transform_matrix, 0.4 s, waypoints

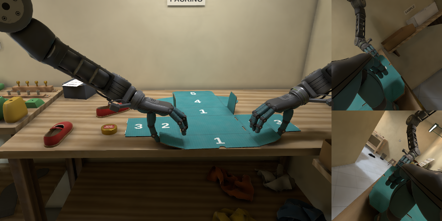R 78 -220 33, -8 34 -93, -22 91 35, 73, tips 15 3 124, 21 91 125, 4 91 125, -12 91 122. L 62 98 33, -4 -36 -93, 10 93 -36, 73, tips 15 -3 124, 21 -91 126, 4 -91 125, -12 -91 122. Base. Camera -640 119 397, 93 -1 -37, -1 -100 0
right matrix: -0.973 -0.217 -0.085 0.078 -0.233 0.909 0.345 -0.220 0.002 0.355 -0.935 0.033; gripper: 0.073; thumb: 0.015 0.003 0.124; index: 0.021 0.091 0.125; middle: 0.004 0.091 0.125; ring: -0.012 0.091 0.122
left matrix: -0.994 0.103 -0.044 0.062 0.112 0.928 -0.356 0.098 0.004 -0.359 -0.933 0.033; gripper: 0.073; thumb: 0.015 -0.003 0.124; index: 0.021 -0.091 0.126; middle: 0.004 -0.091 0.125; ring: -0.012 -0.091 0.122
base: 0.000 0.000 0.000

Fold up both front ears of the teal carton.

right matrix: -0.972 -0.217 -0.086 0.078 -0.233 0.906 0.353 -0.196 0.001 0.363 -0.932 0.058; thumb: 0.015 0.004 0.124; middle: 0.004 0.090 0.125
left matrix: -0.994 0.102 -0.046 0.064 0.111 0.925 -0.363 0.074 0.006 -0.366 -0.931 0.057; thumb: 0.015 -0.004 0.124
